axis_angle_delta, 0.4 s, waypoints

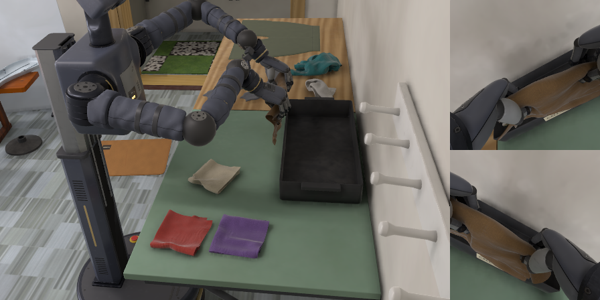R 587 93 212, 10 21 -97, 99 0 10, 0, tips 15 48 121, 19 61 126, 3 56 124, -11 50 120, -28 55 109. L 587 238 213, 10 -21 -97, -99 0 -10, 1, tips 17 -43 122, 17 -60 125, 3 -58 125, -12 -58 120, -29 -60 109. Base. Camera 674 -1346 1019, -16 82 -55, 99 15 -6

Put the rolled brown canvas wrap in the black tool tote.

right position: -0.2 -0.1 0.2; rotation: 0.08 -0.91 -0.40 0.2; thumb: 0.4 2.6 -1.6; index: 0.1 -2.4 -1.0; middle: 0.2 -0.7 -0.4; ring: -0.1 0.0 0.0; little: 0.0 0.0 0.0
left position: -0.1 0.0 0.3; rotation: 0.06 -0.21 0.97 0.4; gripper: 0.0; thumb: 0.3 -3.0 -1.7; index: 0.2 2.0 -0.9; middle: 0.1 1.0 -0.4; ring: 0.0 0.2 -0.1; little: 0.1 0.2 -0.1
base: 0.8 0.0 0.0
